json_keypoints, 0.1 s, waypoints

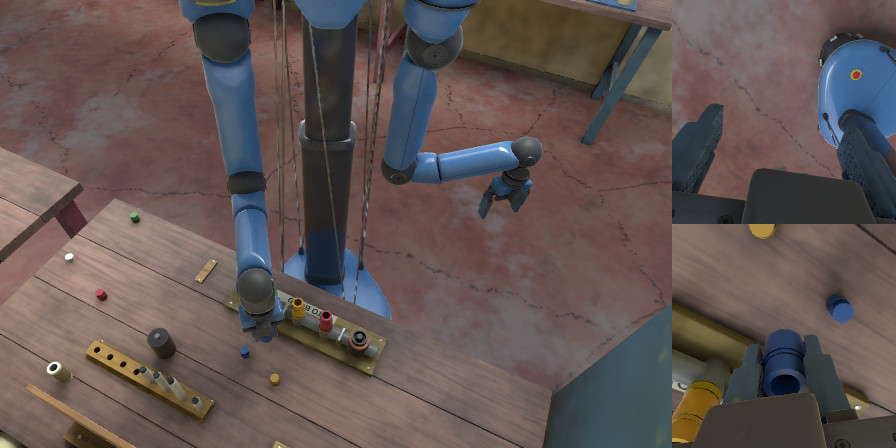R 475 -138 89, 0 0 -100, 28 -96 0, 32. L 105 499 142, 0 0 -100, 26 -97 0, 94. Base. Camera 949 6 1135, -62 2 -79, -1 100 3
{"right": {"points": [475.5, -138.3, 209.1, 468.1, -113.1, 89.1, 482.5, -163.3, 89.0]}, "left": {"points": [104.2, 498.8, 262.4, 119.5, 444.2, 142.3, 89.8, 554.3, 142.6]}, "base": [0.0, 0.0, 0.000]}

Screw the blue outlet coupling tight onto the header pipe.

{"right": {"points": [476.7, -137.4, 209.0, 474.1, -127.7, 89.0, 479.5, -147.0, 89.0]}, "left": {"points": [105.2, 499.8, 261.3, 120.4, 445.1, 141.2, 90.7, 555.1, 141.4]}, "base": [-20.1, -69.0, 0.058]}
